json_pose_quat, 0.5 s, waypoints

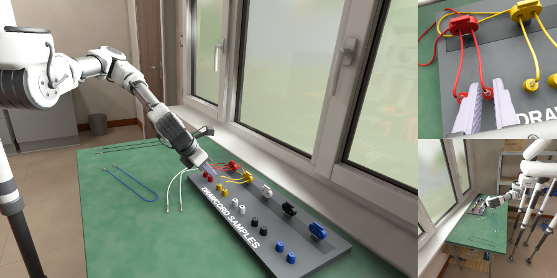R 683 -29 57, 61 -1 -79, -1 -100 0, 15. Base. Camera 323 -627 452, 47 80 -37, 87 -49 3
{"arm": {"position": [0.683, -0.029, 0.057], "rotation": [0.002, 0.946, -0.005, 0.324], "gripper": 0.015}, "base": [0.000, 0.000, 0.000]}

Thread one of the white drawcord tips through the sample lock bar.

{"arm": {"position": [0.678, -0.028, 0.106], "rotation": [0.001, 0.974, -0.006, 0.226]}}
